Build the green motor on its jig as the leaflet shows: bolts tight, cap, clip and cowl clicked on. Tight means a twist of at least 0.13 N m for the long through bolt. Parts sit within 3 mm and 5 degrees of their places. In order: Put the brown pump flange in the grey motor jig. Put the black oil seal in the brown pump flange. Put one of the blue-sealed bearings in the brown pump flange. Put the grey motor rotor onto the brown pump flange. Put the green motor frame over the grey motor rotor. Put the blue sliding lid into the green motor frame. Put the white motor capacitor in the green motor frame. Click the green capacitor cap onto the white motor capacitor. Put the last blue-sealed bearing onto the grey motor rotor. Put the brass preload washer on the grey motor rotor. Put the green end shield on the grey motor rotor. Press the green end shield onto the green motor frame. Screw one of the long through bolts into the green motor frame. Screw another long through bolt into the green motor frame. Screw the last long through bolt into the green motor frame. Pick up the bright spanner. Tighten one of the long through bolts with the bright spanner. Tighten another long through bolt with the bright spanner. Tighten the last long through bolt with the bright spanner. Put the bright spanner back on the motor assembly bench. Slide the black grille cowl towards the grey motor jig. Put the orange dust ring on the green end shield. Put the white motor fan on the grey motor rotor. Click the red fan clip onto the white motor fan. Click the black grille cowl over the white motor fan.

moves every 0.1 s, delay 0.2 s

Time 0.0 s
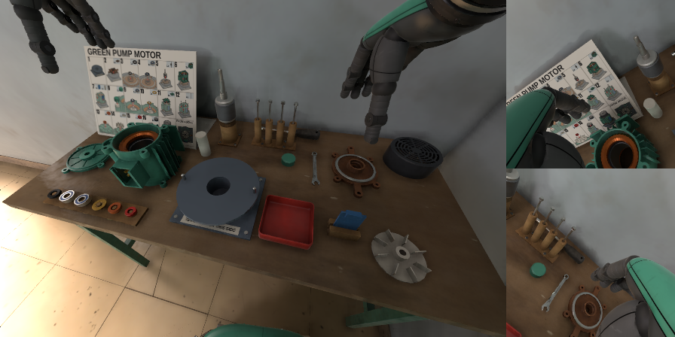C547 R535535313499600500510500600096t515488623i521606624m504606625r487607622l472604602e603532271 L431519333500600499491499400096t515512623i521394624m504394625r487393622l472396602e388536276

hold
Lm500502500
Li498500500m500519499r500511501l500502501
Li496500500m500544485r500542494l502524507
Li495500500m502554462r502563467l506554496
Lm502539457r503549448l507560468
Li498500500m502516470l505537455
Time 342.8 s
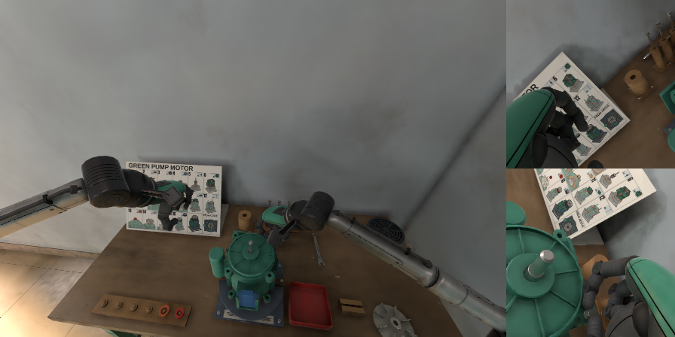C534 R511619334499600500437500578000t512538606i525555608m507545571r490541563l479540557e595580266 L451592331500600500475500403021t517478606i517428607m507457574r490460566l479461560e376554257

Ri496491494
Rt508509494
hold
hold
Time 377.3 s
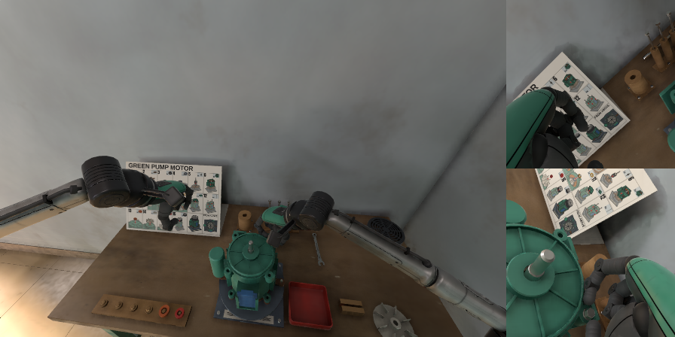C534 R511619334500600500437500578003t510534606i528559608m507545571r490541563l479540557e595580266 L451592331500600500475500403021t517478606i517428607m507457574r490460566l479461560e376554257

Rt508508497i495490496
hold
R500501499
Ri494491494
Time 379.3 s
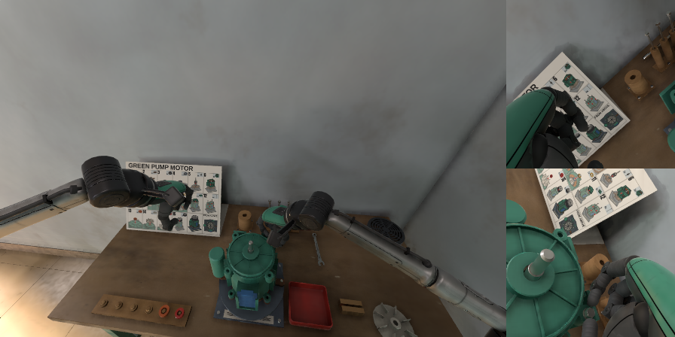C534 R511619334500600500437500578006t517532606i521561608m507545571r490541563l479540557e595580266 L451592331500600500475500403021t517478606i517428607m507457574r490460566l479461560e376554257

Rl500500502
R500500500t501499500i498500500
R500501500l500499501
hold
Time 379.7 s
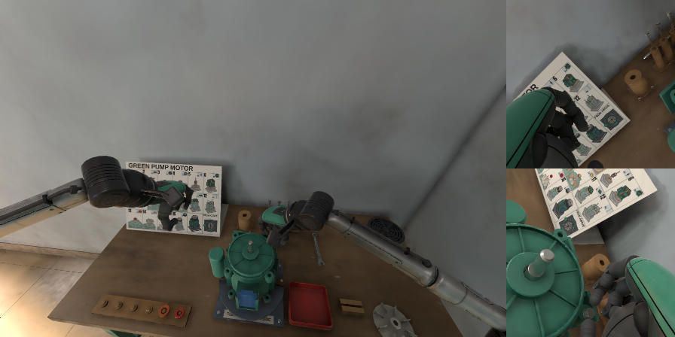C534 R511619334500600500437500578007t517531606i519563608m506544574r490540565l479540558e595580266 L451592331500600500475500403021t517478606i517428607m507457574r490460566l479461560e376554257

hold
hold
Rt500504500i501496500
Rt500505500i501495500
Ri501495500
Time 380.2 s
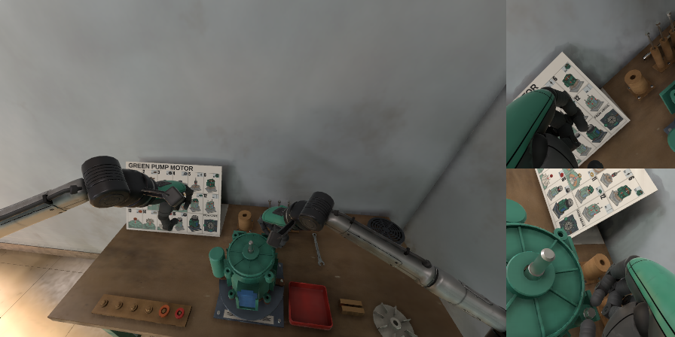C534 R511620334500600500437500578006t518532606i518562608m506544574r490540566l478539559e595580266 L451592331500600500475500403021t517478606i517428607m507457574r490460566l479461560e376554257

Ri500500499
Rt500498500i500498499
Rt500500499i500496498m500500498r500500499l501500499
Rt500502498i500495498m500500497r500500497l501500498
R500500500t501504498i501495498m500500497l501500497
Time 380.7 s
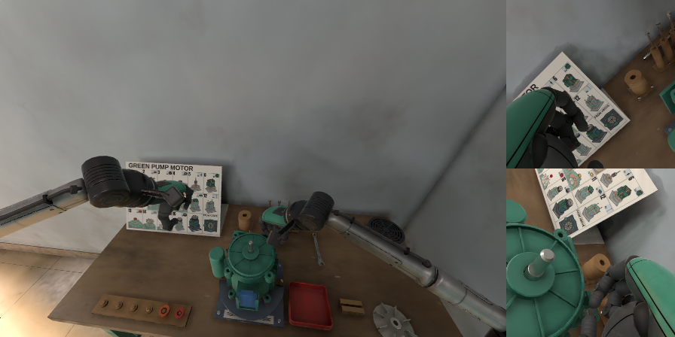C534 R511620334500600500437500578002t518534606i518560608m506544574r490540566l478539559e595580266 L451592331500600500475500403021t517478606i517428607m507457574r490460566l479461560e376554257

Ri501494498m500500497r500500497
Rt500504499m500500497r500500497l500500498
Rt500505498i501493497m500500497l500500498
Rt500506497i501492496m500500497r500501497l500501498
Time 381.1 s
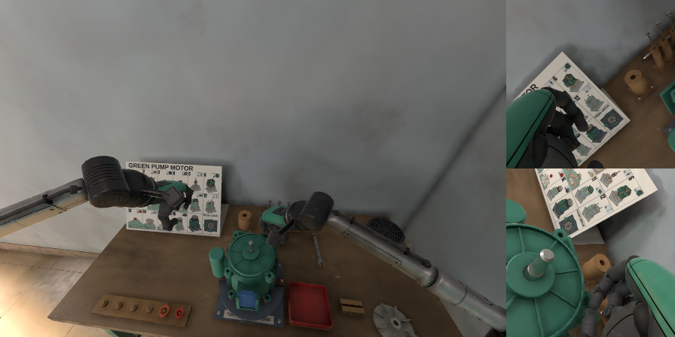C534 R511620334500600500437500578000t518536605i518558608m506544570r491540562l479539556e595580266 L451592331500600500475500403021t517478606i517428607m507457574r490460566l479461560e376554257

Rt501506497m500500497l500501498
Rt501507497i502491495m500500497r499501498l500501498
Ri502490495r499501498l500501498
Rm500501498
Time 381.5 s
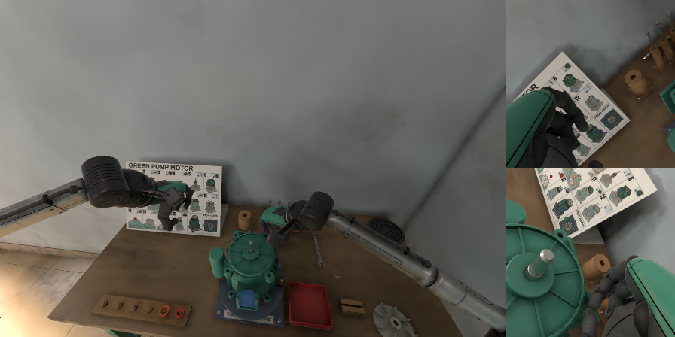C534 R511620334500600500437500578000t518536605i518558608m506544566r490541559l479540553e595580266 L451592331500600500475500403021t517478606i517428607m507457574r490460566l479461560e376554257

Rr500501498l500501499
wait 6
Rt501508496i501493496m500500501r500500501l500500501
Rt500499499i500502499m500500502r500499502
Rt500497500i501505500m500500503r500499502l500499502
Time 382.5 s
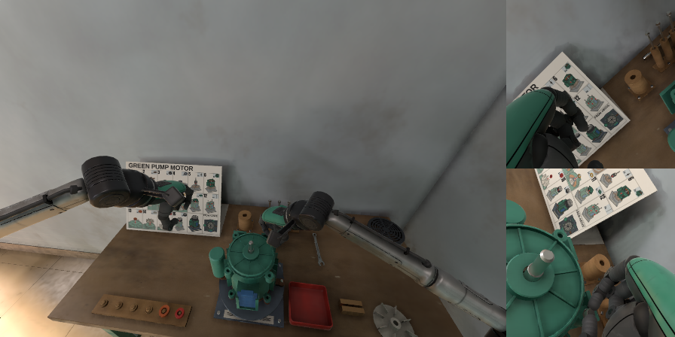C534 R511619334500600500437500578000t518536606i518558608m506545564r490542556l478542552e595580266 L451592331500600500475500403021t517478606i517428607m507457574r490460566l479461560e376554257

Rt497497500i503504500m500500503r500500502
Rt493499501i507501501r500500502l501499502
Rt490501500i508497500m500500502r500500502
Rt492503500i507496500l501500502
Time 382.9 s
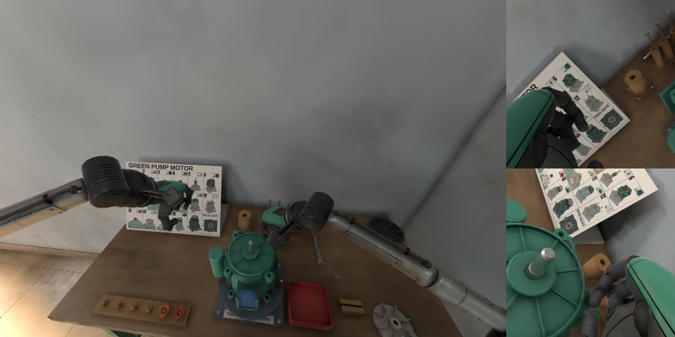C534 R511620334500600500437500578004t517534605i520561608m506545567r490541559l478541553e595580266 L451592331500600500475500403021t517478606i517428607m507457574r490460566l479461560e376554257

Rt498505499i502495499r500500501
Rt505509498i497492498m500500501r500500501
Rt508511496i494489496
Rt508507498m500500501
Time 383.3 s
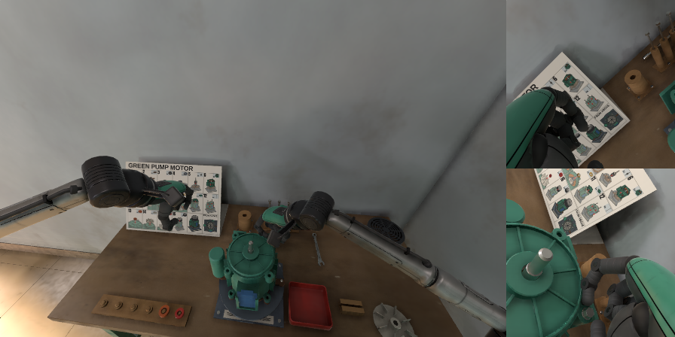C534 R511619334500600500437500578000t508538605i528556607m506545569r490541561l479540556e595580266 L451592331500600500475500403021t517478606i517428607m507457574r490460566l479461560e376554257

Rm500500501r500500501
Ri495492495l500500501
hold
Rt508506496
Ri494492494
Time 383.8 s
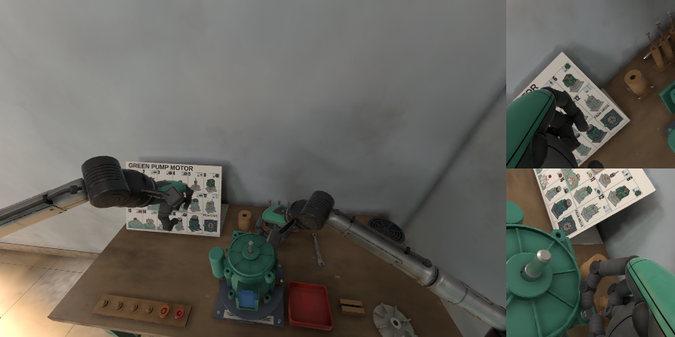C534 R511619335500600500437500578000t510541605i527554608m506544570r490541562l479540557e595580266 L451592331500600500475500403021t517478606i517428607m507457574r490460566l479461560e376554257

hold
Ri496492494
Ri500493496m500500501
Rt501498501i502501500
Rt499495501i502503500
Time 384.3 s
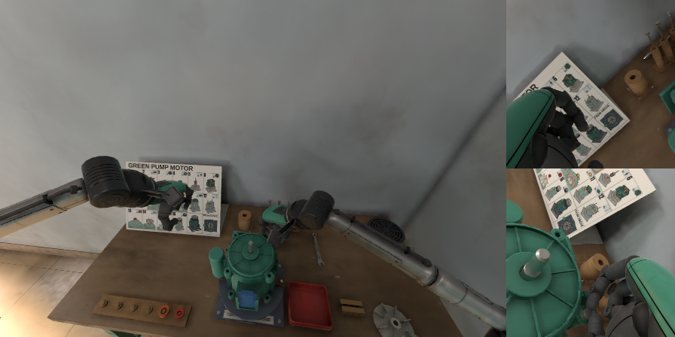C534 R511619335500600500437500578000t512540605i522556608m506544570r490541563l479540557e595580266 L451592331500600500475500403021t517478606i517428607m507457574r490460566l479461560e376554257

Ri502505500
Rt498496500i502503500
Rt497499500i503501500
Rt496500500i504498500
